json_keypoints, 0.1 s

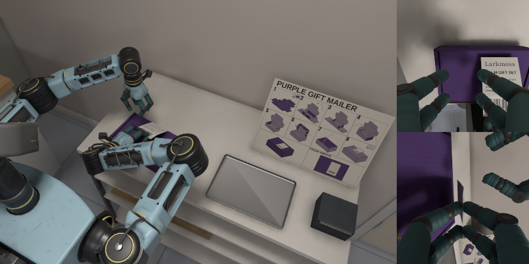R 470 -4 146, 91 -12 -40, 40 -5 91, 0, tips 19 -6 130, 19 7 130, -19 6 131, -19 -6 130. L 554 61 171, 0 0 -100, -12 -99 0, 36, tips 19 26 131, 19 -26 131, -19 -26 131, -19 26 131. Base. Camera -44 -445 1029, 56 24 -80, 44 -90 3
{"right": {"points": [361.6, 10.1, 194.3, 466.4, -3.4, 136.7, 474.5, -4.3, 155.0], "thumb": [18.7, -6.0, 130.5], "index": [18.6, 7.0, 130.5], "middle": [-18.6, 6.5, 130.6], "ring": [-18.6, -6.5, 130.4]}, "left": {"points": [554.3, 61.1, 290.7, 550.5, 33.7, 170.6, 557.4, 89.0, 170.7], "thumb": [19.0, 26.2, 131.1], "index": [18.6, -25.6, 130.7], "middle": [-18.6, -25.8, 131.1], "ring": [-18.6, 25.9, 131.3]}, "base": [0.0, 0.0, 0.000]}

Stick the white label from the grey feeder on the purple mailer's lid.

{"right": {"points": [358.7, 9.0, 178.3, 458.1, -3.5, 111.5, 467.9, -4.7, 129.4], "thumb": [18.8, -2.9, 128.8], "index": [18.6, 2.7, 128.6], "middle": [-18.6, 1.0, 127.9], "ring": [-18.6, -0.6, 127.6]}, "left": {"points": [549.5, 19.5, 257.0, 545.6, -7.8, 137.0, 552.6, 47.4, 137.1], "thumb": [19.0, 26.3, 131.0], "index": [18.6, -26.0, 130.8], "middle": [-18.6, -26.0, 131.1], "ring": [-18.6, 26.5, 131.2]}}
